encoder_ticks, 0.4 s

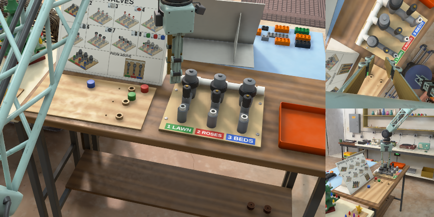R joints 33 48 91 -1 41 60, 750 -464 946, 0 -1 -100, -100 4 0, 41. Torso joints 177. Base. Camera -273 -190 1662, 75 -18 -63, -21 -98 3
2419,2592,3082,2038,2516,2734,41,177,0,0,2048

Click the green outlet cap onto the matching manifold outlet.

2353,2615,3090,2048,2490,2424,41,177,0,0,2048
